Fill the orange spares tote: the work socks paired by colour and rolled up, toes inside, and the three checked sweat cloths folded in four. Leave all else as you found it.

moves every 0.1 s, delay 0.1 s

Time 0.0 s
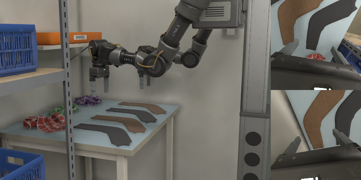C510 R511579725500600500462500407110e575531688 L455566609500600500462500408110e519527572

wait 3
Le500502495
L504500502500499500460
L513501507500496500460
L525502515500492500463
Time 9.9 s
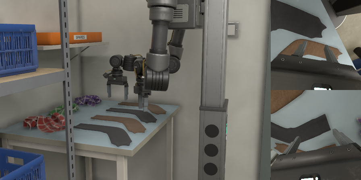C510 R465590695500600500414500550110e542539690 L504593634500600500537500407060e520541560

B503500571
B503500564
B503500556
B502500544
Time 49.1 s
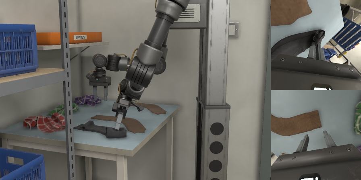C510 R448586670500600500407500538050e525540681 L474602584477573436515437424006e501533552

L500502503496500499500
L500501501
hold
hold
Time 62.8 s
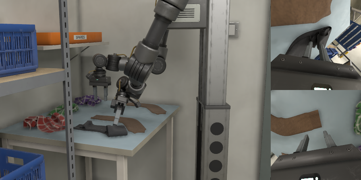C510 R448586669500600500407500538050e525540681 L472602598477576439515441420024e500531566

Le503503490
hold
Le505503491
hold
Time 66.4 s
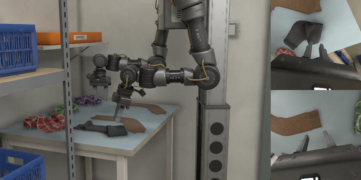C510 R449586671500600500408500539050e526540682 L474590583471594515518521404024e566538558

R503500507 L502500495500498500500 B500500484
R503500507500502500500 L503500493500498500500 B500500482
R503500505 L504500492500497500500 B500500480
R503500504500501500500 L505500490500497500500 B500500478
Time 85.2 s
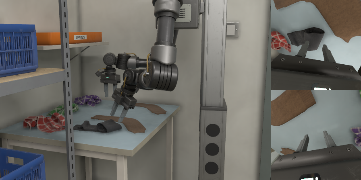C510 R460586691500600500417500556050e538539687 L472596603458589518566543439047e520533524

L489521504
L488517505
L491513504
L494507503500500500500
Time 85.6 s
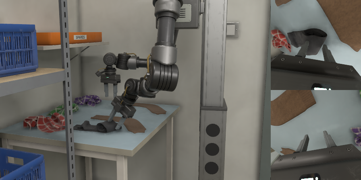C510 R461586691500600500417500556050e538539687 L469603604452585520564550442047e519534525

L497504501500500501497
L498501501500500501509
hold
hold
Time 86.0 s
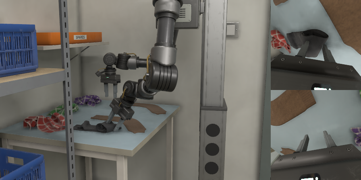C510 R461586691500600500417500556050e538539687 L467605605452585520564550442044e519534527

hold
hold
hold
hold
L500501500500500500497
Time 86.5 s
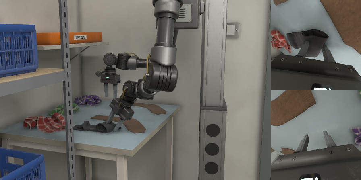C510 R461586691500600500417500556050e538539687 L467605605452585520564550442046e519535527

hold
hold
L500501500500500500497
L500501500500500500497
L500500500500500500497
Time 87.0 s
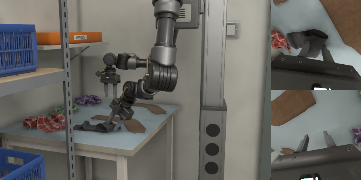C510 R461586691500600500417500556050e538539687 L467605605452585520564550442040e519535527

L500500500500500500497
L500500500500500500497
L500500499500500500497
L500500500500500500497
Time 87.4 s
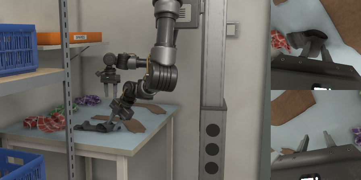C510 R460586691500600500417500556050e538539687 L467605605452585520564550442034e519535527

L500500500500500500497
L500500500500500500497
L500500500500500500497
L500500500500500500497
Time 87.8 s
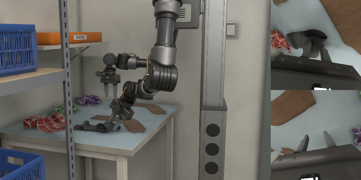C510 R460586691500600500417500556050e538539687 L467605605452585520564550442028e519535527

L500500500500500500497
L500500500500500500497
L500500500500500500497
L500500500500500500497
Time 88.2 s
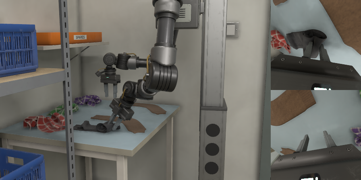C510 R461586691500600500417500556050e538539687 L467605605452585520564550442023e519535527

L500500500500500500497
L500500500500500500497
L500500500500500500497
L500500500500500500497
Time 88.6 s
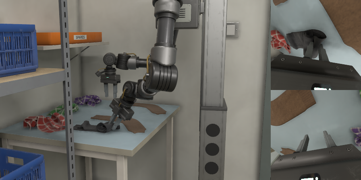C510 R461586691500600500417500556050e538539687 L467605605452585520564550442017e519535527

L500500500500500500497
L500500500500500500497
L500500500500500500497
L500500500500500500497
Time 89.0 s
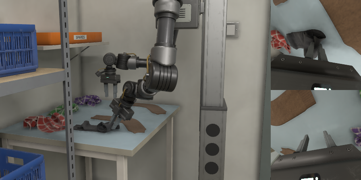C510 R461586691500600500417500556050e538539687 L467605605452585520564550442013e519535527

L500500500500500500497
hold
L500500500500500500497
L500500500500500500506
L500500500500500500506
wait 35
L504498497499499499504
L509496494498498497500
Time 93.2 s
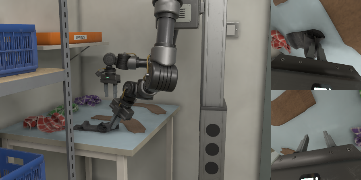C510 R460586691500600500417500556050e538539687 L467605605452585520564550442009e519534526

L516494490496497495500
L520492488494497493500e500499498
L523491487493497493500e497500499
L522490487493496492500e493500502
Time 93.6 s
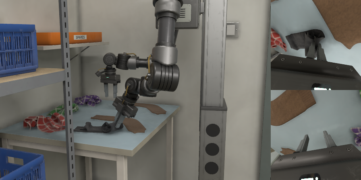C510 R461586691500600500417500556050e538540687 L475602600458590512570540441009e520534525

L515492492492495490500
L505491497490494487500
L498491501489494485500
L496490502489494484500
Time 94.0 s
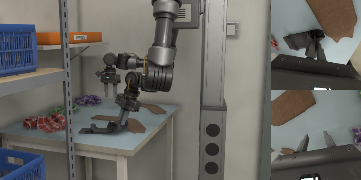C510 R461586691500600500417500556050e538540687 L478598598473596499579522443009e513535531

L495490502489494484500
L495490503489494484504
L491493504490494484500
L486497506491493484500
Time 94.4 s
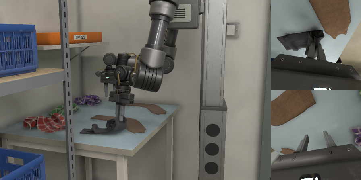C510 R460586691500600500417500556050e538540687 L477595599491599485585499447009e507536538

L483500507491492484500
L482500508491492485500
L483500508493494486500e497502538
L484500507494495488500e511504537
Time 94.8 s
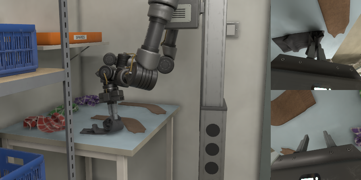C510 R460586691500600500417500556050e538540687 L470595602514595474587475458008e503537553

L487503505495495490500e516504536
L485506505496496492500e502498534
L483510506497496492500
L479511508497497492500
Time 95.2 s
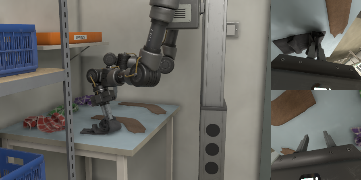C510 R461586691500600500417500556050e538540687 L464596604529590469585460465008e505538568

L480511508497497492500
L484509507497498494500
L489507505498498496500
L493504503499498497500
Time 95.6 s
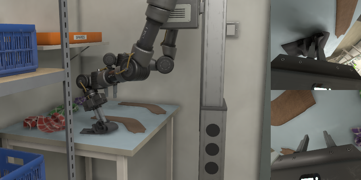C510 R460587691500600500417500556050e538539687 L457601607540585467581450471008e494532581

L496502502
hold
hold
hold
hold
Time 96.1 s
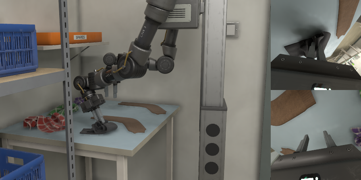C510 R460586691500600500417500556050e538539687 L456601608542585467581449472008e493531583

L498500500500499500500
L495500499500497499500
L492500499500494499500
L491500499499493499500
L492500500499493499500
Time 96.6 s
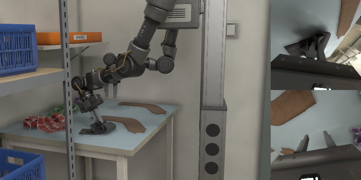C510 R460586691500600500417500556050e538539687 L453602607545584470582448477008e490530584

L494499500500495499500
L496499500500497500500
L498500500500498500500
hold
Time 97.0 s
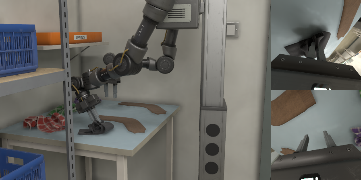C510 R460586691500600500417500556050e538539687 L452601607547584472583447482008e488528586

L499500500
hold
hold
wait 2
L503498499500500500524
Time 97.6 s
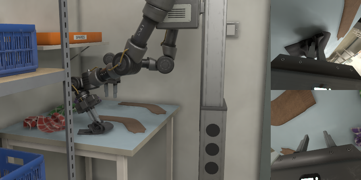C510 R460586691500600500417500556050e538539687 L451601607547584472583447482008e487528586

L505497498
hold
L503499499
hold
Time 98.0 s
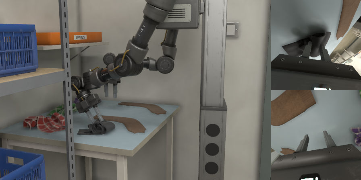C510 R461586691500600500417500556050e538539687 L453601607547584472583447482032e489529584

hold
hold
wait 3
L497499501500500501500
L495497501
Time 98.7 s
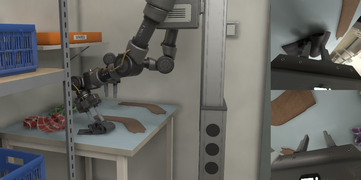C510 R460586691500600500417500556050e538539687 L453600607547584472583447482032e489529584

L492496502500500502500
L490495502500500502500
L488494502501500502500
L488494502501500502500
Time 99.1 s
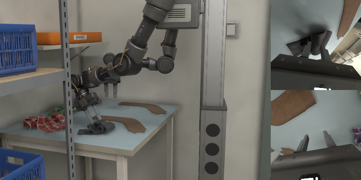C510 R460586691500600500417500556050e538539687 L449599607545585472584449482032e488528585

L490495502501500502500
L493497501500500502500
L496498501
L497499500
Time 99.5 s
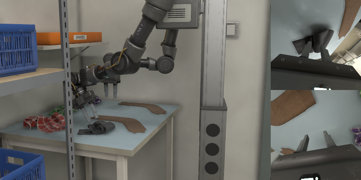C510 R460586691500600500417500556050e538539687 L446597608543586473585451482032e485527585

hold
hold
hold
hold
L501495500501501504524
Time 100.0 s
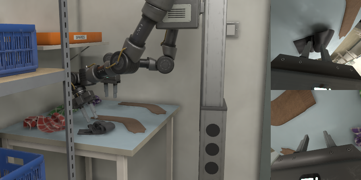C510 R460586691500600500417500556050e538539687 L445597608543586473585451482032e485527585

L502490499502501507500
L504485498503502512500
L506482498503503515500
L512484497505504517500
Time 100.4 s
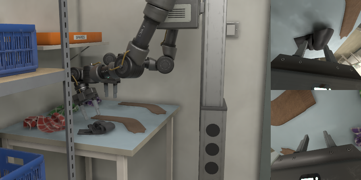C510 R460587691500600500417500556050e538539687 L446593608532591475590462479056e490531580

L518489496506504516500
L521494495507505516500
L522495495507505516500
L522495494507505516500
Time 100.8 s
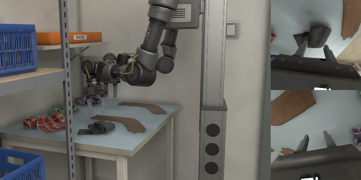C510 R460586691500600500417500556050e538539687 L454588606506598482595488470056e504538562

L522496494507505516500
L521499494507504515500
L521502495508504515500
L521504495508504515500
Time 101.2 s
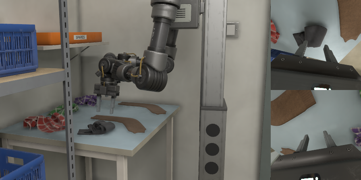C510 R461586691500600500417500556050e538539687 L462587604484598492593512464056e512538544

L521505496508504515500
L517504497507504513500
L513503497506503509500
L508502498504502505500
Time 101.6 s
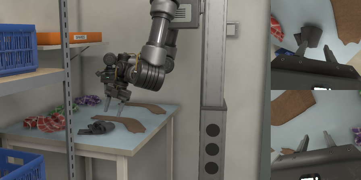C510 R461586691500600500417500556050e538539687 L469589603467594502587531461056e505532527

L505501499502501503500
hold
L501500500
hold
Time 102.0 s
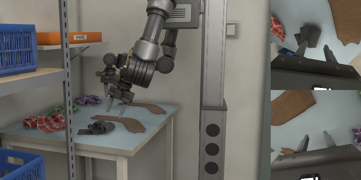C510 R460586691500600500417500556050e538539687 L470589602464593504586534461056e500529525

hold
hold
L499503501501499502493
L497508500502499505500
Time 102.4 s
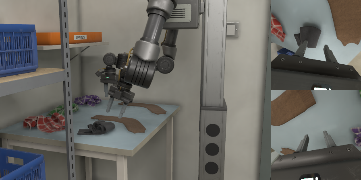C510 R461586691500600500417500556050e538539687 L471590602464593505585535462056e499529525

L494513498502498508500
L493517496502497510500
L490518496502497510500
L489519497502498508500
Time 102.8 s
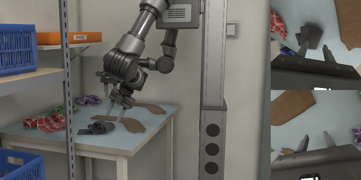C510 R460586691500600500417500556050e538539687 L468595602454588506582545465049e483523527

L490519499501499504500e510508504
L490518501e523514497
L491515500e522512495
L491511500500500500500
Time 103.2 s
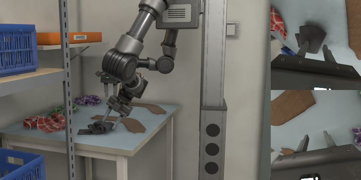C510 R461586691500600500417500556050e538540687 L463602601449586506580550467049e482524531

L494508501
L496505502e508504500
Le507503500
hold
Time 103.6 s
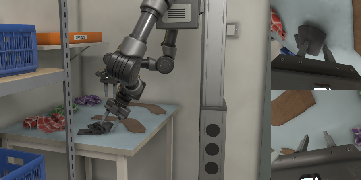C510 R461586691500600500417500556050e538539687 L461605602449586506580550467049e487526530

hold
hold
L499502500500500500497
hold
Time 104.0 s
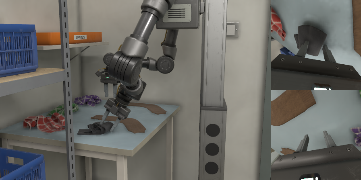C510 R461586691500600500417500556050e538539687 L461605602449586506580550467049e487526530

hold
L499501500500500501497
hold
L500500501500500500497
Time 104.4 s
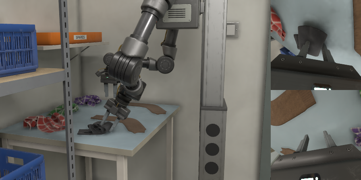C510 R460586691500600500417500556050e538539687 L461605602449586506580550467043e487526530

hold
L500500500500500500497
hold
L500500500500500500497
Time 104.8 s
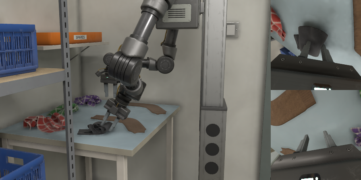C510 R461586691500600500417500556050e538539687 L461605602449586506580550467037e487526530

hold
L500500500500500500497
hold
L500500500500500500497
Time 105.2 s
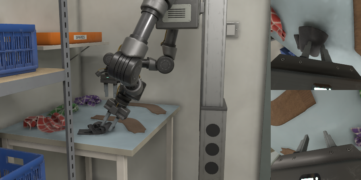C510 R460586691500600500417500556050e538539687 L461605602449586506580550467031e487526530

hold
L500500500500500500497
hold
L501500500500500500497
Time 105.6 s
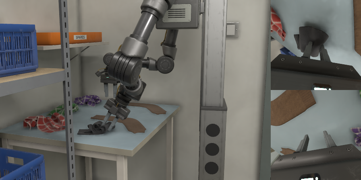C510 R460586691500600500417500556050e538539687 L461605602449586506580550467026e487526530

hold
L500500500500500500497
hold
L500500500500500500497
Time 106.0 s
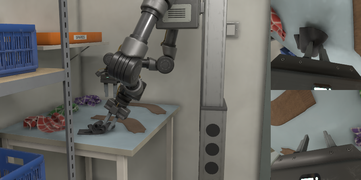C510 R461586691500600500417500556050e538539687 L461605602449586506580550467021e487526530

hold
L500500500500500500497
hold
L500501500500500500497
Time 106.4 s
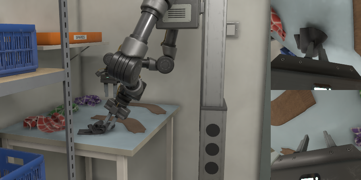C510 R461586691500600500417500556050e538539687 L461605602449586506580550467017e487526530

hold
L500501500500500500497
L500500500
L500500500500500500497
hold
L500501500500500500497
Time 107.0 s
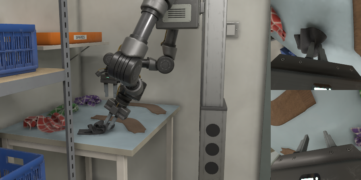C510 R461586691500600500417500556050e538539687 L461605602448585506580550467012e487526531

hold
L500500500500500500497
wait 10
L500498500498499496496
L499495500497498492500
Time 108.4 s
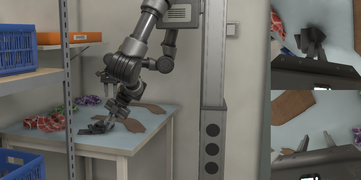C510 R461586691500600500417500556050e538539687 L461605602449586506580550467012e487526531

L497490500495496489500
L496487500494496487500
L496484500493495485500
L496484497492495483497
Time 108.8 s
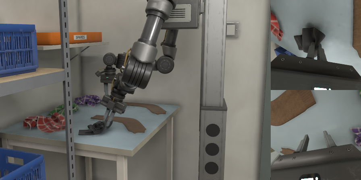C510 R460586691500600500417500556050e538539687 L460600602465594496589532468010e503533532

L492485497492494483497
L488488498493493482497
L485491499494493482497
L484492500495492482497
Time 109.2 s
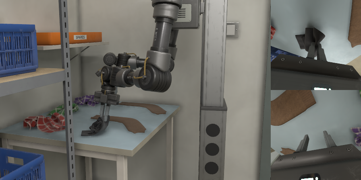C510 R461586691500600500417500556050e538539687 L457596601486598487596510473009e514539546

L482492500495492482500
L482494501496492483500
L481498501497492483500
L480502500497491483500
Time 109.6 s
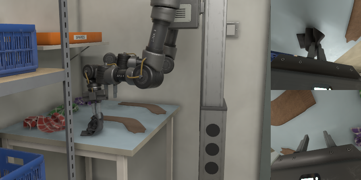C510 R460586691500600500417500556050e538539687 L450594601515597481597482485009e506538568

L478504500498490483500
L478506500498491484497
L478509500499492487500
L479511500499494489500
